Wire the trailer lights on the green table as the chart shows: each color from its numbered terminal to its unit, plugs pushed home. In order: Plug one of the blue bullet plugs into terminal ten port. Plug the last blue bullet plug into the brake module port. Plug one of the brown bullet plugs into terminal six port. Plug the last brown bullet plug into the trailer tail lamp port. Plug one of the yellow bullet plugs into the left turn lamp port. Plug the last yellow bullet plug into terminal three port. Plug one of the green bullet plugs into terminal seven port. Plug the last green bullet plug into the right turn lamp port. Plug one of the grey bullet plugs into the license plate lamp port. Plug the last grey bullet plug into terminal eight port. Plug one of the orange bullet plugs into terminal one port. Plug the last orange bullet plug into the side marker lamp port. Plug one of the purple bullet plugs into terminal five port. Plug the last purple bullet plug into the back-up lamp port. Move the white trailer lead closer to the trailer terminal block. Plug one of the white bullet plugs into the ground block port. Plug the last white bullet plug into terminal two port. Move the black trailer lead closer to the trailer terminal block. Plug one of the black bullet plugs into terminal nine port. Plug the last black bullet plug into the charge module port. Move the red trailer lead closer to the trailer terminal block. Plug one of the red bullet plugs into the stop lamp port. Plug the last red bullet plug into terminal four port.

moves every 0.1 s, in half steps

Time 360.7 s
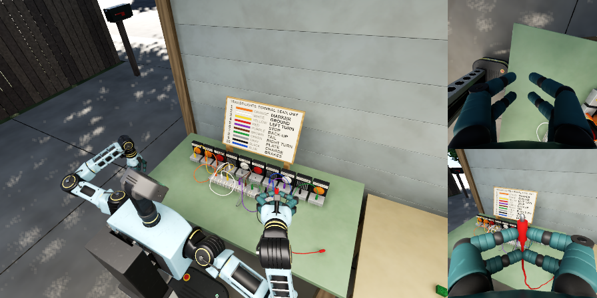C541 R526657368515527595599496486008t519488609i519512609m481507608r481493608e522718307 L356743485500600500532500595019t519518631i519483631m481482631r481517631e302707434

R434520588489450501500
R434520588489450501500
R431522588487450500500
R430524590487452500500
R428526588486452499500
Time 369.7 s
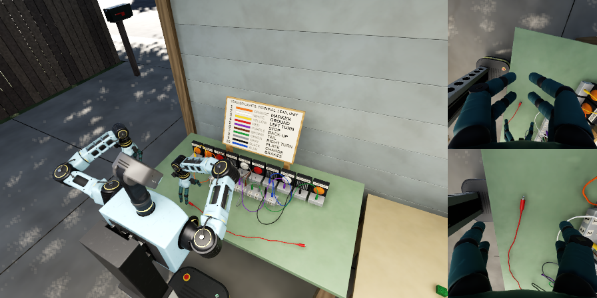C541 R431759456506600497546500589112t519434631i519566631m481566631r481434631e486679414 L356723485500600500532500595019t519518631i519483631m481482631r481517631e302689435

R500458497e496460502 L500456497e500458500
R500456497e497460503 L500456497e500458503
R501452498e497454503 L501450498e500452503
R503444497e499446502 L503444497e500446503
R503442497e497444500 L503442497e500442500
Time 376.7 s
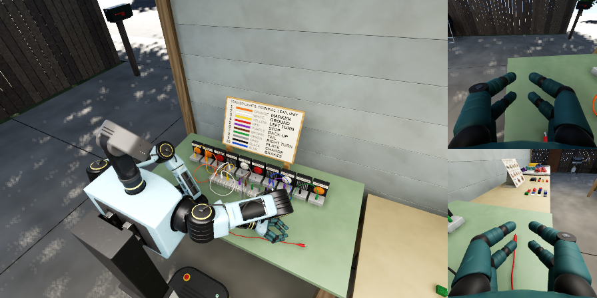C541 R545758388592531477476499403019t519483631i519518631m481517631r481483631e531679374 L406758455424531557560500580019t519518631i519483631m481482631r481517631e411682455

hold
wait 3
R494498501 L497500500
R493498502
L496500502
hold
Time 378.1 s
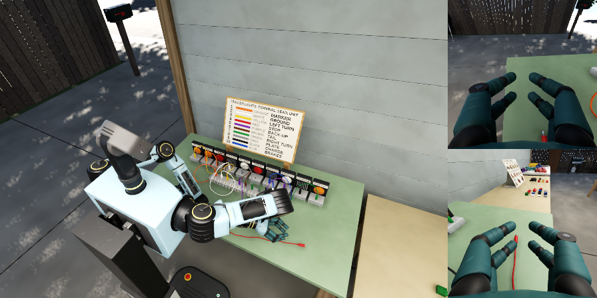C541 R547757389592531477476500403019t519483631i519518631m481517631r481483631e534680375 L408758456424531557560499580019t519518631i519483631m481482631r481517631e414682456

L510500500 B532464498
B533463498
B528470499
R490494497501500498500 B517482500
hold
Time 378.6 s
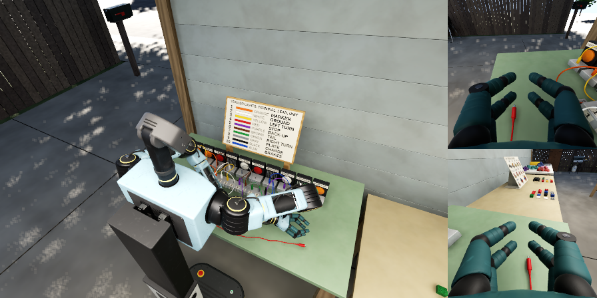C541 R571759394592532476475499403019t519483631i519518631m481517631r481483631e555680379 L433758461424530557560501580019t519518631i519483631m481482631r481517631e435682461

hold
hold
hold
hold
hold
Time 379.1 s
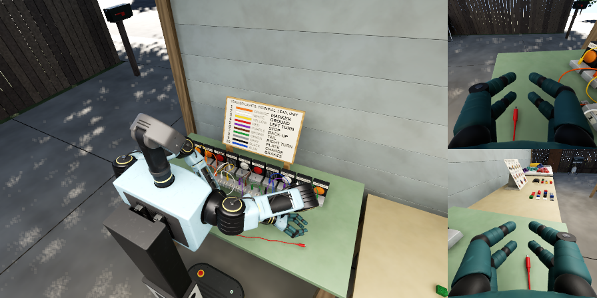C541 R569758393592531476475500403019t519483631i519518631m481517631r481483631e554680379 L430758461424531557560500580019t519518631i519483631m481482631r481517631e435682461

hold
hold
hold
hold
hold
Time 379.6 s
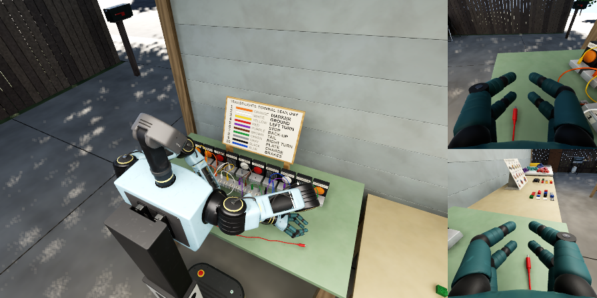C541 R569758393592531476475500403019t519483631i519518631m481517631r481483631e554680379 L430758461424531557560500580019t519518631i519483631m481482631r481517631e435682461

R499522494 L495522496
R498544490 L489546491
R495574483500498500500 L483576486
R495592481 L480594484e484584469
R495600481502496501500 L483600483e471598466
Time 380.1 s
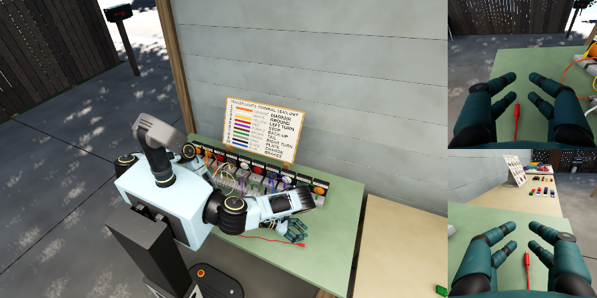C541 R569768392592531477476499403019t519483631i519518631m481517631r481483631e552687381 L429768459424530557560500580019t519518631i519483631m481482631r481517631e435690457

R497594482 L483596486500498497500e468594464
R494578488502498501500 L488580490e471576463
R495560493 L491564495e477558468
R497542497 L495544496498502499500e482542475
R497526500 L497530500e485528483
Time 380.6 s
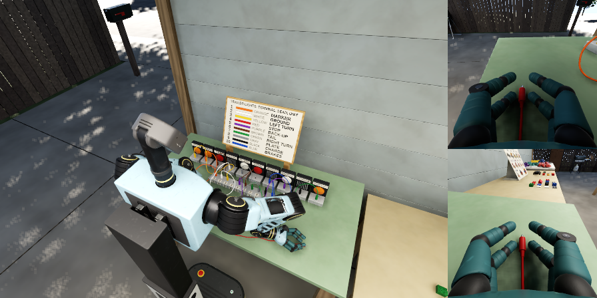C541 R569784389593530478477500403019t519483631i519518631m481517631r481483631e545698383 L427784457423530556559500581019t519518631i519483631m481482631r481517631e429706450

R497514500
hold
hold
Rt500505500i500495500m500495500r500505500 Lt500496500i500505500m500504500r500496500
hold
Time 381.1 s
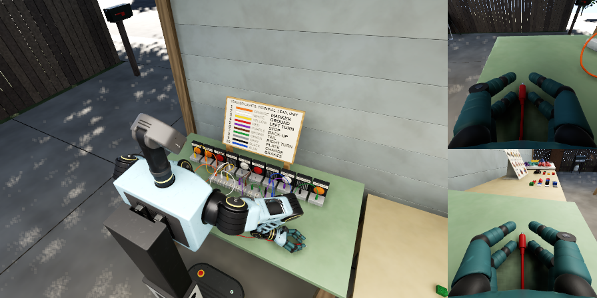C541 R569785389593530478477500403017t519483631i519517631m481517631r481483631e544699383 L427785457423530557560500580018t519517631i519483631m481482631r481517631e428708449

Rt500505500 Lt500496500i500505500
Rt500504500i500495500m500493499r500507499 L497506500t500496500i500505500m500505500r500495500
Rt500502499i500497499m500494498r500506498 Lt500496501i500503500
Rt500506498i500492497m500488496r500512496 Lm500501500r500494500
Rt500508497i500488495m500483494r500516494 Lt500498500r500493499
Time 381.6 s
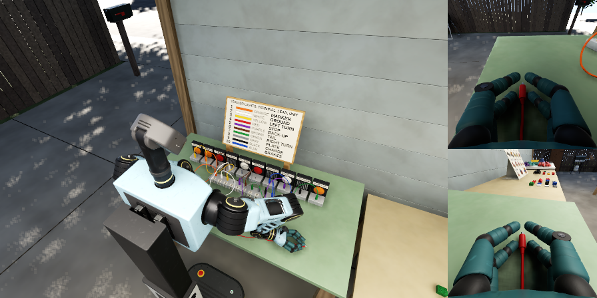C541 R568785389593530478477500403004t519490630i519510630m481516632r481487631e544699383 L427785457424530557560500580005t519511631i519489631m481483632r481517632e428708449

Rt500508497m500483493 Lt500497498i500506498m500508497r500492497
Lt500494497i500510496m500514496r500487495
Rt500499500i500501500m500492497r500502499 Lt500492496i500513494m500518493r500483493
Lm500517494r500486494
Lt500500501i500502499m500507498r500498499
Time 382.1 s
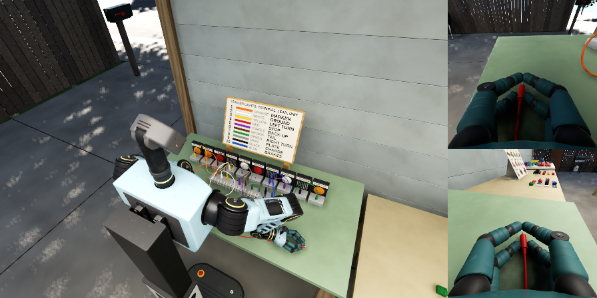C541 R568785389593530478477499403000t519492630i519507629m481515632r481490630e544699383 L426785457423530557560501580000t519507629i519495629m481485631r481509630e428708449

Rt500501500i500498500m500490497r500505499 Lt500500501i500501500
Rt500504498i500493497m500485494r500510496 Lt500501500
R497502503t500506498i500492497m500483494r500511496 L499504504t500502501i500496502m500506500r500500502
R497498503t500505498r500511495 L499498504m500507500
R499490504t500499501i500502501m500492498r500502499 L499492504m500508500
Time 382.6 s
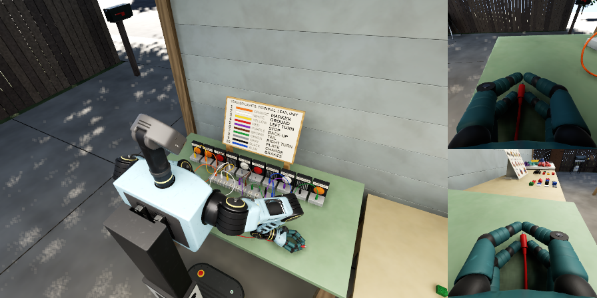C541 R568785389593531478477499403000t519494629i519506629m481515632r481490630e544699383 L427785457423531556560501580001t519509631i519492631m481485632r481511631e428708449

R499480504 L497482503m500509498
R499476502t500497502i500504502m500495499r500500501 L497478500i500499500m500508498r500497500
Rm500495499 L497482497r500496499
Rm500495499r500503500 Lm500507497r500495498
Rt500499500m500494499 Lm500507497r500493497
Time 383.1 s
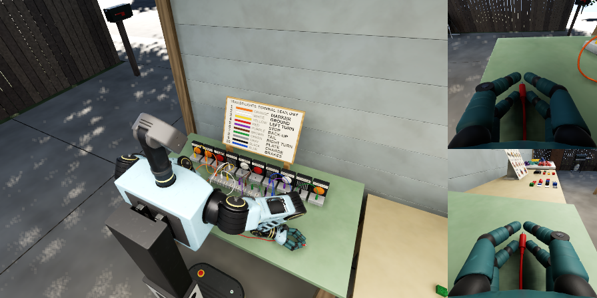C541 R569782389592531478477500403002t519491631i519509631m481513632r481487632e546697382 L427782457424531557560500580003t519510631i519490631m481489632r481514633e428706452

R498498499r500505499
Rm500494498r500506498 Lm500507497r500492497
Rm500494498 Lr500491497
Rm500493497r500507498 Lr500491496
R488490498502500501500 L501492498500500497500r500490496
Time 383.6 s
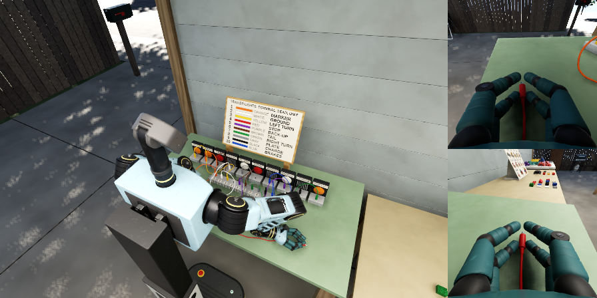C541 R569782389592531478477500403003t519490631i519510631m481512632r481487632e546697382 L427782457424531557560500580003t519510631i519490631m481489632r481513633e428706452

R470472499503502505500r500508497 L505480497m500508496r500490495
R447454511507504513500m500492497r500509497 L511466499498498490500m500509496r500490496
R427442533514508524500 L515460504495494483500r500489496
R415438554519510534500m500492496r500510496 L514458511492492475500m500510496r500489496
R412438567523512539500m500491496 L514458514490492474500r500489495
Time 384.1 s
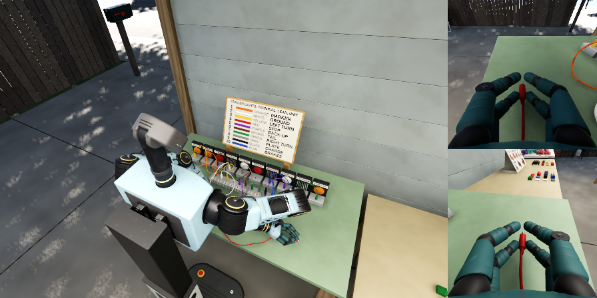C541 R558774393587543478474504404003t519490631i519510631m481512632r481487632e550690382 L429776458425539554558497582003t519510631i519490631m481488632r481512632e427700458

R411440572523512542500r500510496 L513460516490492471500r500488495
R412442573524512543500r500511496 L513462516491492472500m500511495
R415446573524512543500m500490496 L513464516490490471500r500488495
R418450570524512543500 L513464516491490472500r500487495
R423456566523512542500m500489495r500511495 L513464516490492471500m500512495
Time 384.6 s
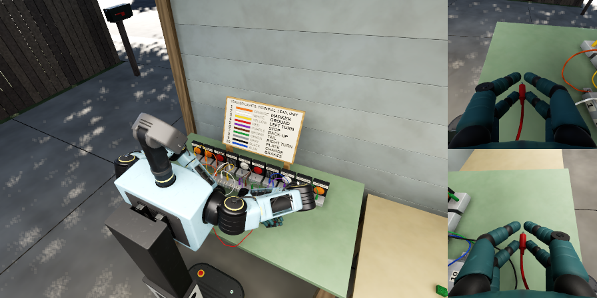C541 R541763408568571481463510407003t519490631i519510631m481512632r481488632e553681381 L433769461432557546552492585003t519510631i519490631m481488632r481512632e421689468

R425462563523512542500r500512495e506474502 L512466517490492471500
R429468558524512543500m500488495 L512466517489492473500m500513495r500486494
R432474555524514543500r500512495 L513468516490492474500
R436478554526514544500m500487495 L511470514491492472500m500513494
R440484552524512543500r500513495 L510474513491492472500m500514494r500485494
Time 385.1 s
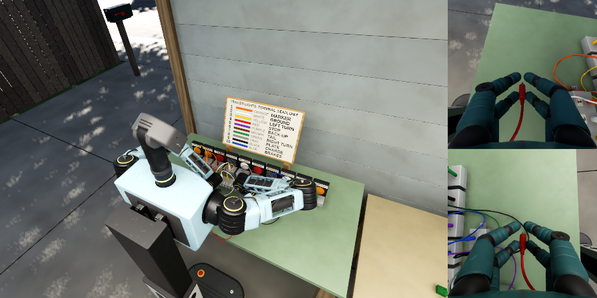C541 R526758421543590489452513413003t519490631i519510631m481512632r481488632e554677380 L436762464443573538545489588003t519510631i519490631m481488632r481512631e412680475

R442488549526512544500r500513494 L510478513490492471500
R444490547524512543500m500486494 L508480512490492471500m500515494
R445492545526512544500r500514494 L508482512490492471500
R445494545526512544500m500485494 L507482511490492471500r500484493
R448494548526514544500 L508484509490492471500m500516493
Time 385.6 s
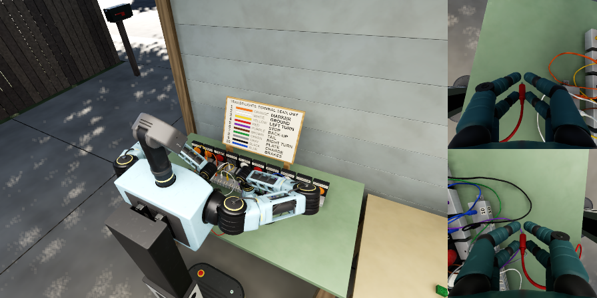C541 R514756431514599503441511420003t519490631i519510631m481512632r481489631e556678376 L438759467457585530538487592003t519510631i519490631m481488632r481512632e401675480

R451494553526518541500m500484494r500514494 L508486509490492471500
R459494560525522539500 L508488509490492471500r500483493
R469494567523528535500m500483493r500515494 L506490508490492471500m500517493
R481494575522534530500e495508509 L505492507489492473500
R493492582518540525500r500515493 L506494505489492473500m500518492r500483492
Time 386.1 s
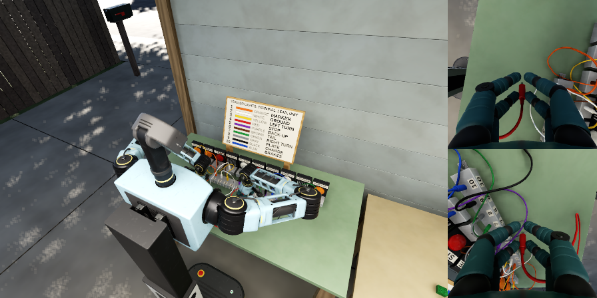C541 R506755444491598519427507432003t519490631i519510631m481512632r481488632e556681375 L441757468474594521530487595003t519510631i519490631m481488632r481511632e390672481

R506492585516544518500m500483492r500516493 L506496505490492471500
R519490588511548512500m500482492 L506496505490492471500r500482492
R527492587508550506500 L506496505490492471500m500519492
R535490587505550504500r500517492 L506496505490492471500
R537492587504550501500m500482491 L506496505490492471500m500519491r500482491
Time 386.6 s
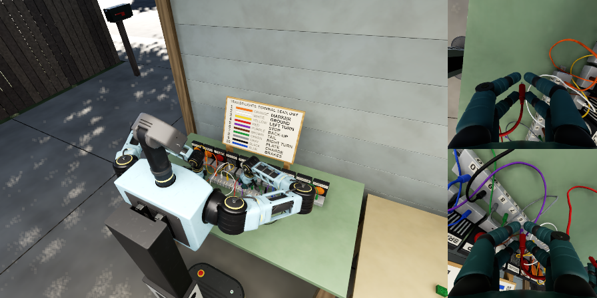C541 R510753462491595529408503460003t519490631i519510631m481512632r481488632e553683382 L443756470493599513522489597003t519510631i519490631m481488632r481511632e378672480

R539492588503550500500m500481491 L506496505490492471500r500481491
R539496588501552498500 L507496503490492471500m500520491
R541498590501552498500r500518492 L509496505490492471500
R542514588501550498500m500481490 L507496503490492471500m500520490
R540538587503544500500m500480490 L507498503490492471500m500521490
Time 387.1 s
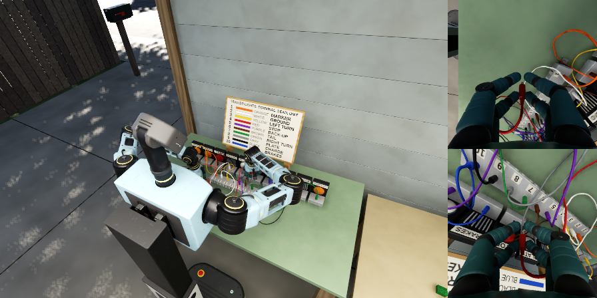C541 R519753481502595531400503494003t519490631i519510631m481512632r481488632e545684394 L445755471512599506514493599003t519510631i519490631m481488632r481511632e368673478

R533566571503534500500r500519491 L507498503491492472500r500480490
R524590550 L509498502491492472500
R514594527m500480490 L507496501493494477500m500521489
R508584509r500520491 L506498499494494482500m500522489
R503562500m500479489 L503498500496496486500r500479490
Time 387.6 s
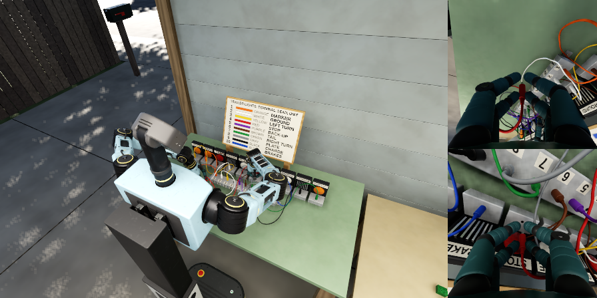C541 R523769491506595530400503509003t519490631i519510631m481511632r481488632e533692403 L447755472529596501508496600003t519510631i519490631m481488632r481511632e360674474

R501540496r500520490 Lr500479489
R501522498 L501498498
Rr500521490 Lm500523488
Rm500478489 Lr500478489
hold
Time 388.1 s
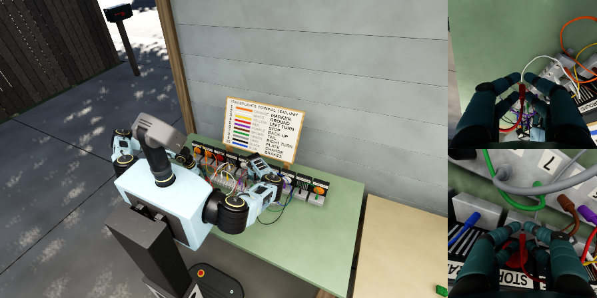C541 R524775491506595531400504509003t519490631i519510631m481511632r481488632e531694403 L447755472533595500507498600003t519510631i519490631m481488632r481511632e358674473

Rr500522489
Rm500478488 Lm500524487r500478488
hold
Rm500477488 Lr500477488
R501498496r500523488 L501500496
R502498494 L504500495m500524487
Lm500525487
Lm500525486r500476487
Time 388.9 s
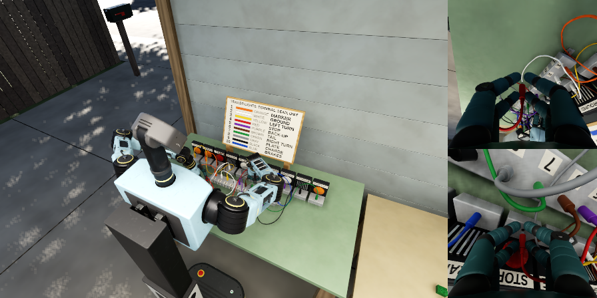C541 R524775491506595531400504509003t519490631i519510631m481511631r481488632e531694403 L448755472533595500507498600003t519510631i519490631m481489632r481511632e359674474

Rm500476487r500524488 L500498497
hold
Rr500524487
Lm500526486
Rr500525487 Lr500475487
R500502497
R500504497m500475486 Lm500526485r500475486
R500506497r500525486
